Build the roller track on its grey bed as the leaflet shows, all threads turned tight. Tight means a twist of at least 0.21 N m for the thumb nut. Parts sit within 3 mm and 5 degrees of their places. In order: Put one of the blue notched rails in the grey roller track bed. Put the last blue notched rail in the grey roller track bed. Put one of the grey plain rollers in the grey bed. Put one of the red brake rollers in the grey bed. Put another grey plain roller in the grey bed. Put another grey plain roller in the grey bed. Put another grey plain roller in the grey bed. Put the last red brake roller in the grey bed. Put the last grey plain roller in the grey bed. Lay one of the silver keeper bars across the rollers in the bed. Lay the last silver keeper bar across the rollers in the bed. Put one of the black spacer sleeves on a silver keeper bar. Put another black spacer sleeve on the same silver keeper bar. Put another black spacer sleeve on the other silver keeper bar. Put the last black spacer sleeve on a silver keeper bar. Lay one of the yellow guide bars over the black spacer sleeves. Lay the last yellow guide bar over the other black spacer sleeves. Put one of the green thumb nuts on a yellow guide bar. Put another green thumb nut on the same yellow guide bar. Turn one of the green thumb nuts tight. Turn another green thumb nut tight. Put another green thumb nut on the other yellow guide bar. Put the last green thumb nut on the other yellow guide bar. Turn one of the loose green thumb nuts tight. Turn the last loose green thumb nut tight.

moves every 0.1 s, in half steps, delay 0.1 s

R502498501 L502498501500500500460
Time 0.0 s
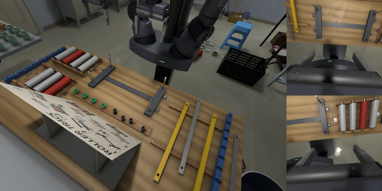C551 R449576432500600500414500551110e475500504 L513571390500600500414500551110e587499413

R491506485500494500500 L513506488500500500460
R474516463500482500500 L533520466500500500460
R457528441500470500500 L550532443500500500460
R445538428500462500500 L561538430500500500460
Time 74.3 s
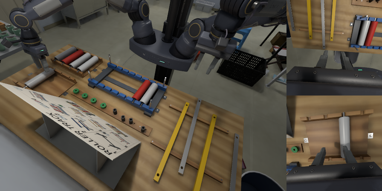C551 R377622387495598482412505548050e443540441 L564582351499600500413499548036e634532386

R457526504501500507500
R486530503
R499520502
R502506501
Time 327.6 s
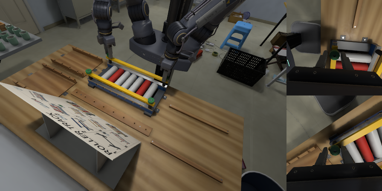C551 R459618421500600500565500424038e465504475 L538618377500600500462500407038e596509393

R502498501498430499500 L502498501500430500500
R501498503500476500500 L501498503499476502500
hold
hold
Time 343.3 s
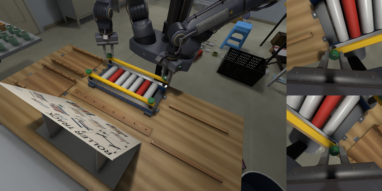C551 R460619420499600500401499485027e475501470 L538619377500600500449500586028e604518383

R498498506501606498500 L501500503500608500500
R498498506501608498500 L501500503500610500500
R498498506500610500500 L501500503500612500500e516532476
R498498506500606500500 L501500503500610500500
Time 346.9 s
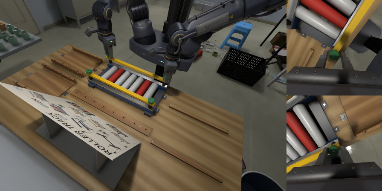C551 R459619421500600501430500571038e483500465 L538619377500600500494500600038e607522379

R501500503500382500500 L499498502500378500500e483478519
R499498502500384500500 L499498502500382500500
R502498501500382500500 L502498501500378500500
R501498503500384500500 L501498503500382500500e484480517
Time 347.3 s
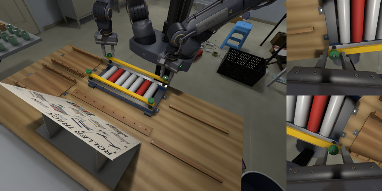C551 R459619421500600500400500491038e476501469 L538619377500600500418500557038e603517384

R501500503500382500500 L501498503500380500500
R499500502500382500500 L499500502500380500500
R499500502500382500500 L499500502500380500500e484486517
R502498501500384500500 L502498501500382500500
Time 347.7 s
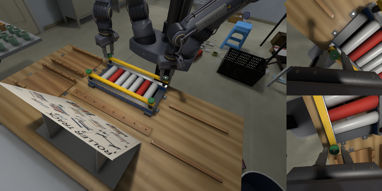C551 R459619421500600500443500418038e470502472 L538619377500600500404500472038e599512388

R502498501500382500500 L502498501500378500500
R502498501500380500500e485504505 L499498502500378500500e486486514
R501500503500380500500 L501498503500378500500
R502500501500382500500 L502500501500386500500
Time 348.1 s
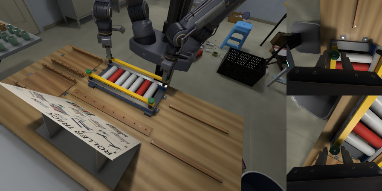C551 R459619420500600500528500404038e466503474 L538619377500600500462500407038e596509392

R501498503500384500500 L501500503500432500500
R499498502500392500500 L501498503498476499500
R502498501500432500500 L502498501
R502500501
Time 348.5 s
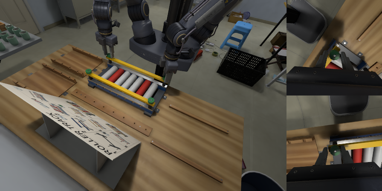C551 R459619421500600500589500454038e463505476 L538619377500600500504500400038e594508394

R502500501498496499500
hold
hold
R501498503500500500462 L501500503500516500462
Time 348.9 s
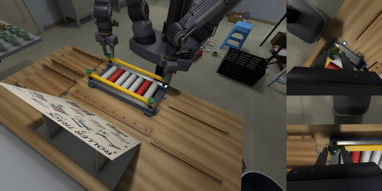C551 R459619420500600499591500458038e462505476 L538619377500600499504499400038e594508394

R501498503500504500500 L501500503500536500500
R501498503500516500500 L501498503500566500500e514510486
R499500502500534500500 L502498501500592500500
R497500503502566501500 L501498503500604500500
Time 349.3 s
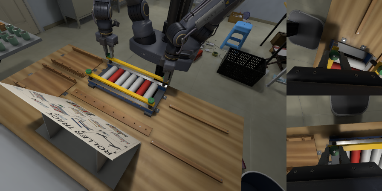C551 R460619420500600499587499451027e462505477 L538619377500600499468499405029e595509393

R497500503502594501500 L501498503500608500500
R497500503500604500500 L501498503500606500500
R497498503500602500500 L501498503500600500500e517516481
R499498502500470500500 L501498503500468500500
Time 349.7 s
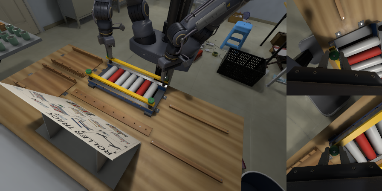C551 R460619420500600500539500408027e465504475 L538619377499600499410499456029e598511390

hold
hold
hold
hold
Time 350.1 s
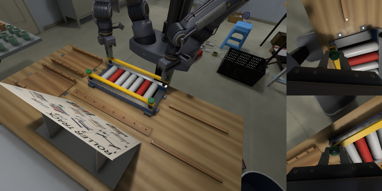C551 R460619420500600500558500419027e464504475 L538619377499600499423499437029e598511390

R499498502500528500500 L499498502500528500500
R499498502500552500500 L499498502500550500500
R499498502500540500500 L499498502500538500500
R499498502500516500500 L499498502500514500500
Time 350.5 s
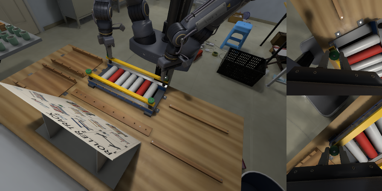C551 R460619420500600500540500408027e465504475 L538619377499600499411499455029e598511390

hold
hold
R499498502499514502500
R499498502499524502500
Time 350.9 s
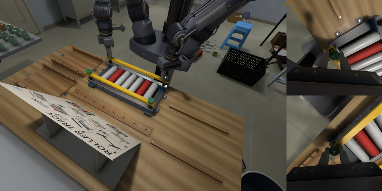C551 R460619420500600500537500407027e465504475 L538619377499600499409499458029e598511389

R499498502500518500500
R499498502500508500500
hold
hold
L499498502500546500500
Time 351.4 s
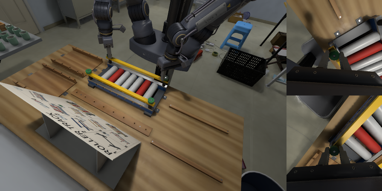C551 R460619420500600500528500404027e465504475 L538619377499600499409499458029e598511389

L499498502500592500500
L499498502500610500500
L501498503500612500500e519520480
L501498503500612500500
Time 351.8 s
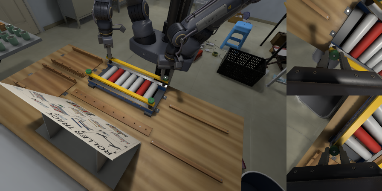C551 R460619420500600500528500404027e465504475 L538619377499600500400499509029e600513388

L501498503500606500500
L501498503500582500500
L499498502502554501500
L501498503502540501500e509514489
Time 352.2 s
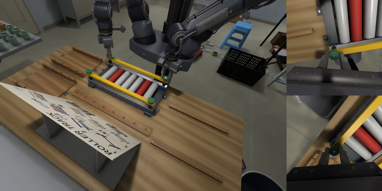C551 R460619420500600500528500404027e465504475 L538619377499600500432500574029e603517384

L501498503500536500500
L501498503500536500500
L501498503502542501500
L501498503502568501500
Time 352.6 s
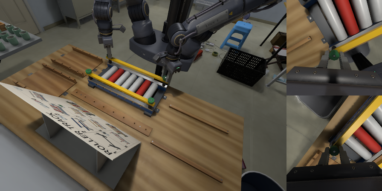C551 R460619420500600500527499404027e465504475 L538619377499600500456500590029e605519382

L501498503502594501500e514526477
L501498503502608501500
L501498503502610501500e517534475
L501498503503612499500
